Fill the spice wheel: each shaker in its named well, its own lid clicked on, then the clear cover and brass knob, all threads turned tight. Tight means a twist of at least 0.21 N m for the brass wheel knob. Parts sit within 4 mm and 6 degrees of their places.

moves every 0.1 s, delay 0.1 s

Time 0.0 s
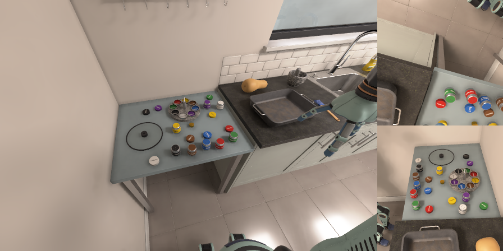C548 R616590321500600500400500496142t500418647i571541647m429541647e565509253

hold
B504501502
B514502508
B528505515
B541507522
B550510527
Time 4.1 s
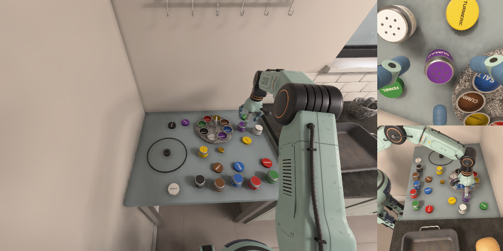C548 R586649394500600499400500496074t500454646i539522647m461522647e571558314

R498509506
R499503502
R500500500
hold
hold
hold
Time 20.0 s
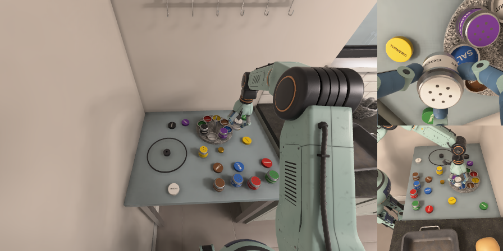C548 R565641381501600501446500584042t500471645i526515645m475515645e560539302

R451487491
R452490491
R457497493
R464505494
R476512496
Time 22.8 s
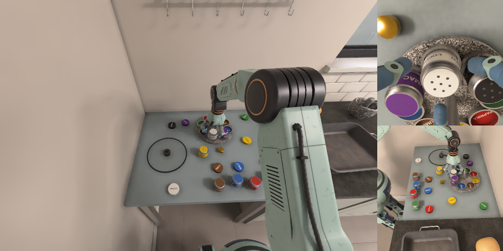C548 R538650375501600501448500586073t500455647i539522647m461523647e548539302

R510490470500503500500
R514495460500504500500
R515499454500504500500
R516501452499505500500
R517502451499506500500
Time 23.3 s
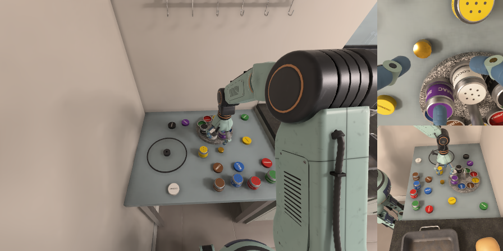C548 R544647355501600501454499589074t500455647i539522647m461523646e552526288

R516502452499506500500
R516502451499506500500
R516502451499506500500
R516502451499506500500
R515504454499505500500
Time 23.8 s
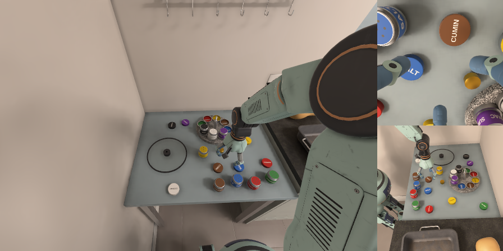C548 R554648329500600501465499593074t500455647i539522647m461523646e556516273

R514506458499504500500
R510508470
R506509482499501500500
R503507492
hold
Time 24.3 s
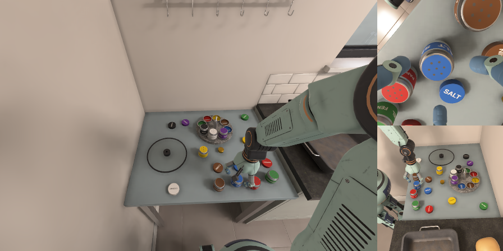C548 R559652312500600500469500595074t500455647i539522647m461523646e557514268

R500500500500500500500
hold
R500502500t500506500i495497500m505497500
R500514500t500512500i490494500m510494500
R499525500t500512500i489494500m510494500
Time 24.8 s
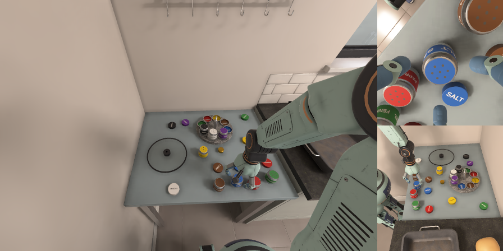C548 R559653312500600500469500595068t500458647i537521647m463521646e558515270

R499525500t500511500i490494500m510494500
R500519500t500505500i495497500m504498500
R500510500t500501500i499499500m501500500
Rt500512496i485492494m514492495
Rt500523490i472484485m528484486
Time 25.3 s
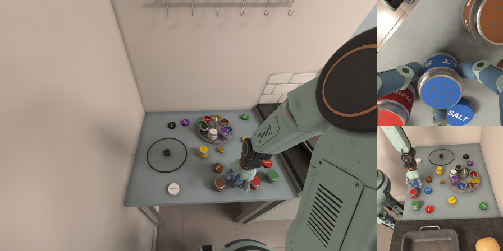C548 R559663311500600500469500595047t500469647i527515647m472516647e558519278

Rt500529485i465480477m535480478
R500499500t500526487i467481480m533481480
R500491500t500525488i468482481m532481481
R500481502i467481480
R501470510500499500500t500525488m533481480
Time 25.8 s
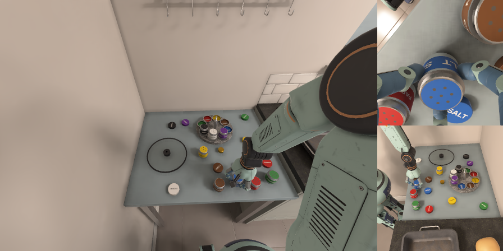C548 R559659312500600500469500595043t500472646i525515646m473516646e558517275

R501463520500498500500
R502467533500498500500
R502476544500498500500
R502486551500497500500
R502492553500497499500
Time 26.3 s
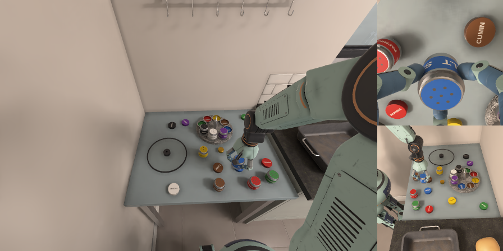C548 R560644331500600500465500594043t500472646i525515646m473516646e558516273

R503494554501497499500
R502495552501497500500
R502495552501497500500
R502495553501497500500
R502495553501497500500
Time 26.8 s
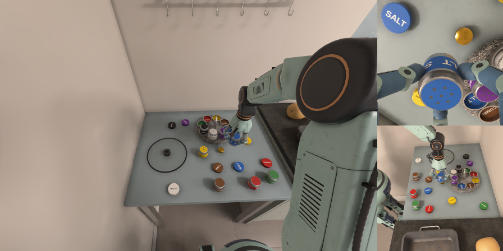C548 R561641363501600500459500591043t500472646i525515646m473516646e558527290

R503495553501497500500
R503496552501497500500
R502499549
R501504536501499500500
R501507522
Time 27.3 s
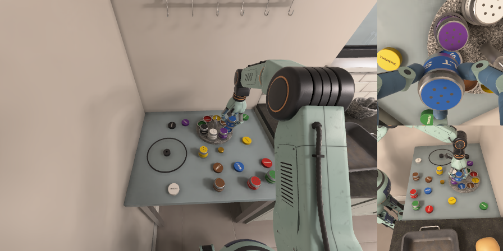C548 R562640386501600500456500590043t500472646i525515646m473516646e559544306

R501504510
hold
R500500500
hold
R500502500
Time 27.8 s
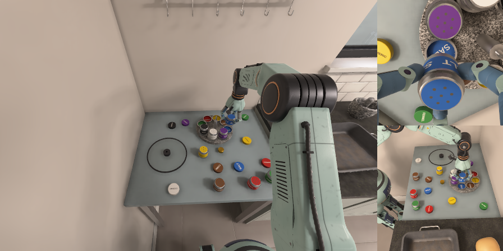C548 R562642389501600501456500590043t500472646i525515646m473516646e559546308

R500513500
R500526500
R500531500
R500528500
R500520500
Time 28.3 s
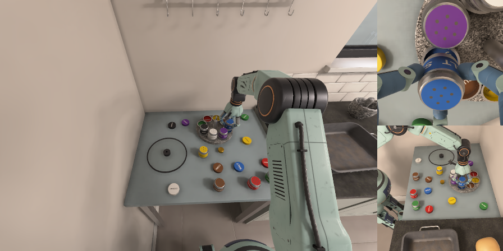C548 R562654389501600500456500590043t500472646i525515646m473516646e559551311

R500514500
R500507500i467482480
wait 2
Rt500513495i482490492m518489492
Rt500499500i500499500m501500500
R500501500500499500500t500498500i502501500m498501500
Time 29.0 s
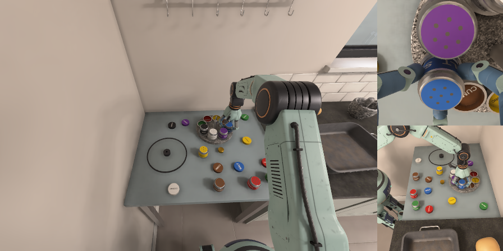C548 R562658389500600501456500590045t500471646i526515646m473516646e559553312

R500499500t500496500i503502500m497502500
R500492500t500490500i509505500m492505500
R500483500t500485500i513507500m488507500
R500472499500499500500i510505500m492505500
R499465497t500494500i505503500
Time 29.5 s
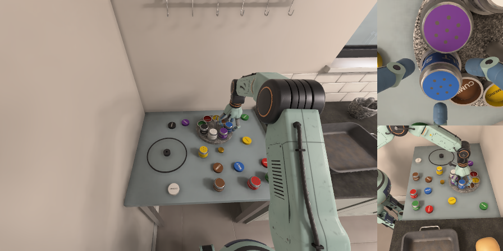C548 R562650389500600501455499589072t500456646i538522646m462522646e559549310

R496470489500499500500
R493478479500498500500t500500501
R490487466499497500500
R487494456499497500500
R485501452500496500500
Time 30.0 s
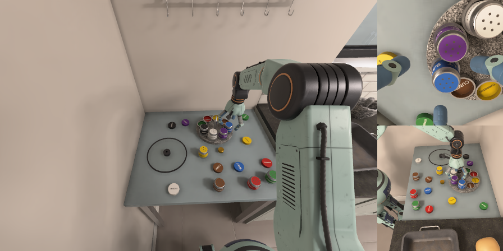C548 R558640375501600501451499587074t500455647i539523646m461523646e557534298

R485504451500496500500
R485506451499496500500
R486506452499496500500
R486507452499495500500
R486507452499495500500
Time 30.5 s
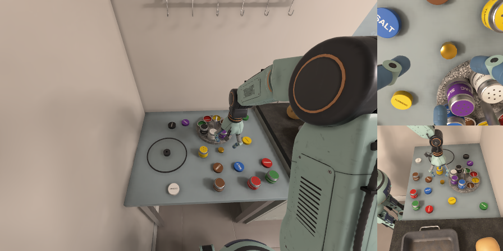C548 R550643347501600502444499583074t500455647i539523646m461523646e554522282

R486506452499496500500
R485506452499496501500
R485507451499496501500
R486508452499496500500
R486509455499497500500
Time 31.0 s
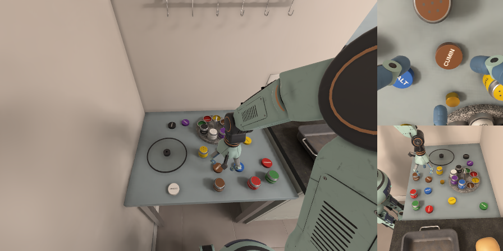C548 R542647321500600501438499578074t500455647i539523646m461523646e552515269

R487510458499497500500
R491511470
R495511482
R498506492
R499502498
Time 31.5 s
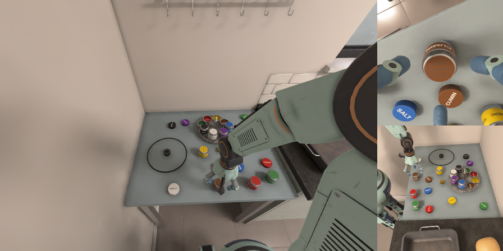C548 R538652306501600501436500576074t500455647i539523646m461523646e550513265

hold
R500500500
R500502500t500506500i495497501m505497501
R500514500t500512500i490494501m510494501
R500525500t500512500i490494500m510494500
R500525500t500511500i489494500m511493500
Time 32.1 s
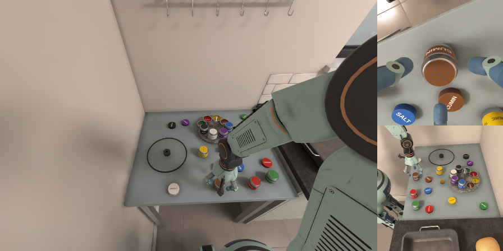C548 R538656306501600500436500576059t500463647i533519647m467519647e549516272

R500519500t500508498i489494497m510494497
R500510500t500519493i477487490m523487490
Rt500528486i467481479m533481479
Rt500530485i465479477m535479477
Ri465479477m535479477
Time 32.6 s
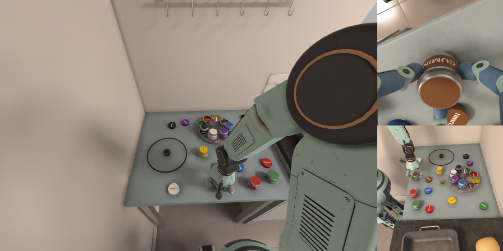C548 R538663306500600500436500576043t500471646i525515645m475515645e547519277

R500500500
R500492501500499500500
R501483504
R504476516500498500500
R508473530500496500500
R510475541500494500500
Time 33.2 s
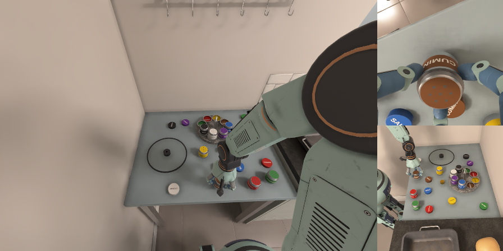C548 R539655311500600500433500575043t500471646i525515645m475515645e550515271

R511481546500493500500
R511486550500493500500
R512489552500492500500
R512490551501491500500
R512490550501491500500
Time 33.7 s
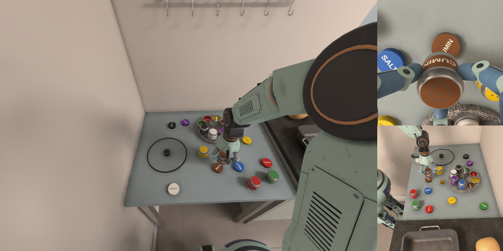C548 R545646338500600500424500564043t500471646i525515645m475515645e553520280

R512490549501491499500
R512490551501491499500
R512490551501490500500
R512490551501490500500
R512490550501491500500
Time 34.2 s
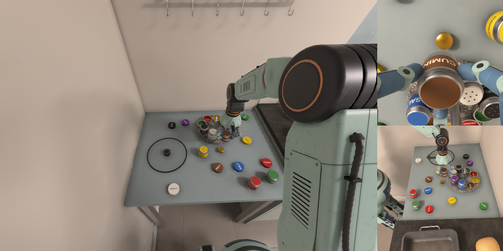C548 R552640365500600500413500550043t500471646i525515645m475515645e555531294

R511491550501492500500
R512492551501493500500i466478477m535478477
R512494551501493499500
R511499549501494499500
R509505544501495500500
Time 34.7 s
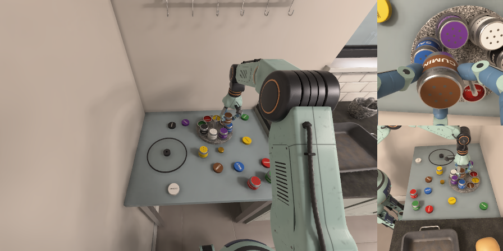C548 R558637393500600500407500536042t500471646i525515645m475515645e557551312

R507511530
R504514515502498500500
R501508505
R500502501501500500500
hold
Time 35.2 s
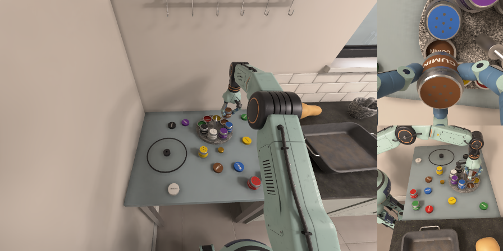C548 R560642404500600501405500532042t500471646i525515645m475515645e559563318

hold
R500514501
R500527501
R500531501
R500526501
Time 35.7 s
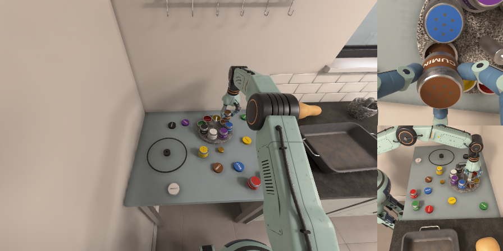C548 R560649404500600501405500532042t500471646i525515645m475515645e559567319

R500521500
R500514500
R500507500
hold
hold
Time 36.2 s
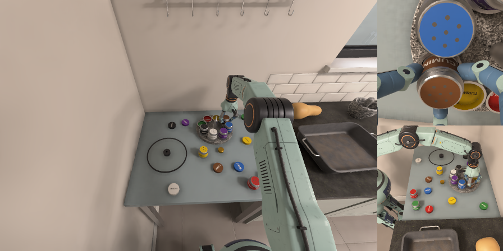C548 R560658404500600501405500532042t500471646i525515645m475515645e559570320

Rt500516494i481487491m519488491
Rt500499500i499500500m501500500
R500501500500501500500t500498500i502501500m498501500
R500499500t500496500i503502500m497502500
R500491500t500490500i509505500m491505500
R500482500t500486500i512507500m488507500
R501474497t500490501i509505501m491505501
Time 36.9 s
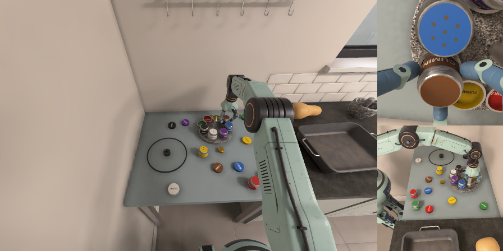C548 R560655404500600501406500533059t500462646i532519646m468519646e559568319

R502471491
R504475476
R507484461
R509491452
R509497448
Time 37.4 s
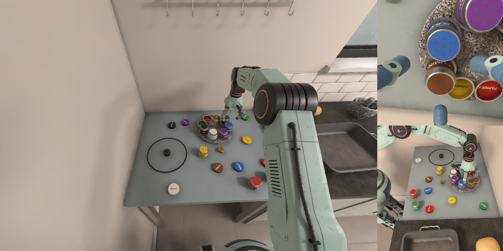C548 R563643392500600502406500533074t500455647i539523647m461523647e560546308

R509502448
R509504448
R510505447
R510505446
R509505447498500500500
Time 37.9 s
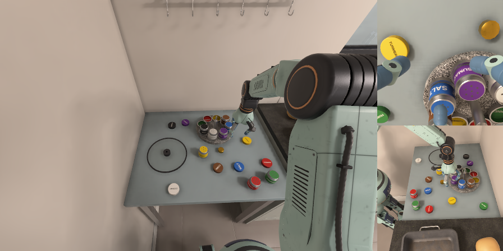C548 R568644363500600502406499533074t500455647i539523647m461523647e562528291

R509505447
R510504448
R510504447
R509505447499501500500
R509505447
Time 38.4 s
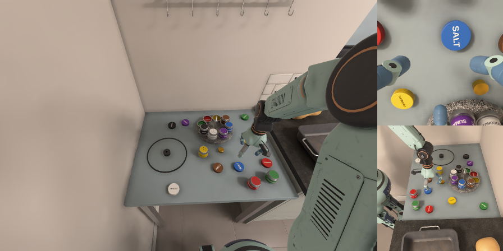C548 R574647334500600501406500533074t500455647i539523647m461523647e563518275

R509507449
R509509453
R506510466
R504510479
R502506491
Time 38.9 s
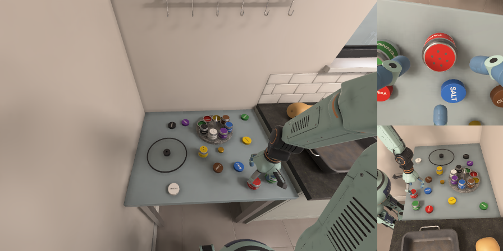C548 R578651310500600501406500534074t500455647i539523647m461523647e564514267

hold
hold
R500514499t500506500i495497500m505497500
R500527499t500512500i490494500m510494500
R500527500t500512500i489494500m510494500
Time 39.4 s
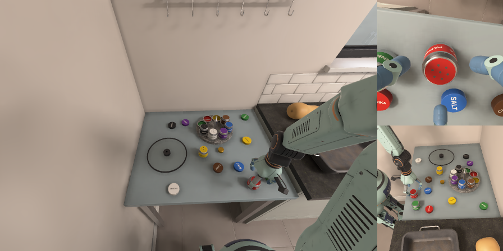C548 R578656309500600500406500534068t500458647i537521647m463522647e566517273

R500519500t500511500i490494500m511493500
R500509500t500509498i490494497m510494497
Rt500501500i496498500m501499500
Rt500511496i487492495m513492495
Rt500522491i474485487m526485487
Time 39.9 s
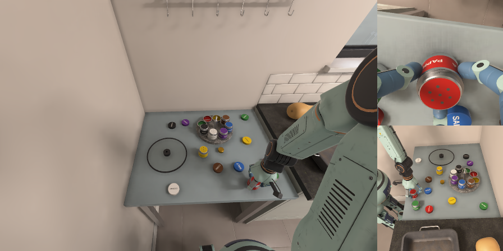C548 R578663309500600500406500534044t500470646i526515646m473515646e567519278

R500499500t500530486i465480478m536479478
R499492501t500528486i467481479m534480479
R498484504t500526487i468481480m533481480
R493479515t500525489i470482482m531482482
R488478527
R485480536m531481482
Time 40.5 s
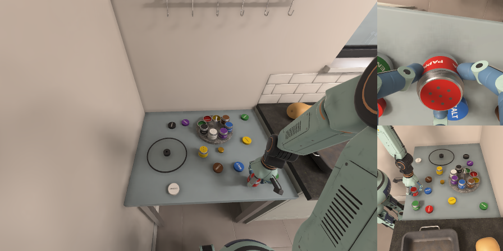C548 R576656313500600500406500534043t500472646i525515646m474516646e564517273

R483482538t500524489
R486486531
R491490521
R495495510
hold
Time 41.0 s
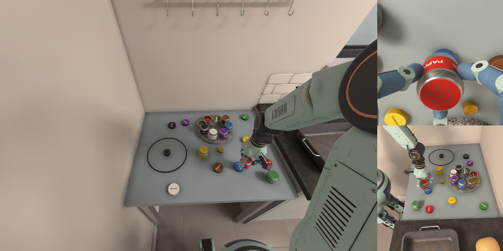C548 R569648329500600500406500534043t500471646i525515646m474516646e561517275

hold
R501500500
hold
R500500500 B509503500
B524507500
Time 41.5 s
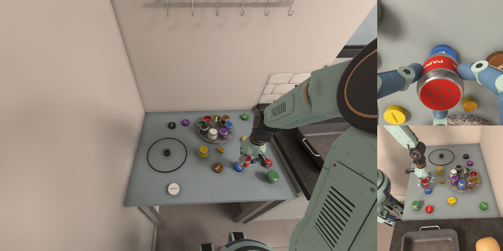C548 R569648329500600501406500534043t500471646i525515646m474516646e561518276

Ri470483482 B537511500
B542512500
B538511500
B526507500
hold
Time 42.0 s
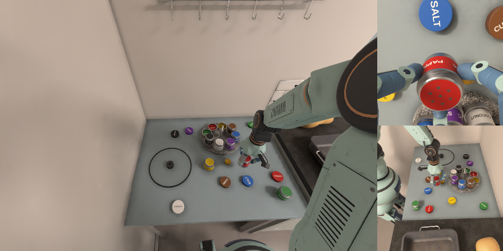C548 R569649328500600500406500534043t500471646i525515646m474516646e562517273

hold
hold
hold
hold
hold
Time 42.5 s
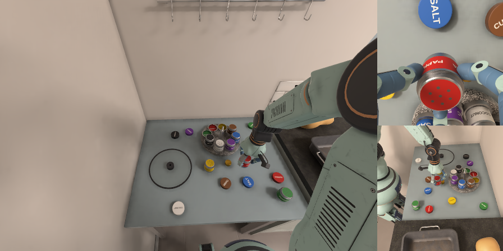C548 R569648329500600500406500534043t500471646i525515646m474516646e561517275

hold
R500491500
R498481504
R493475514
R488472526
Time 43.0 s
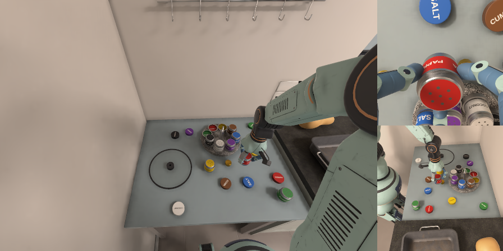C548 R568641332500600500406500534043t500471646i525515646m474516646e560516272

R484477537
R481484544
R479488547500501500500
R478490547
R478490548
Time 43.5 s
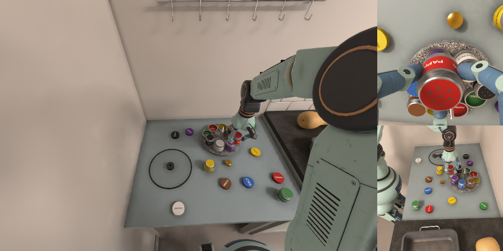C548 R557632355501600500406501535043t500471646i525515646m474516646e557522282

R479490548
R479491547
R479492547
R479498546
R481507542502501500500
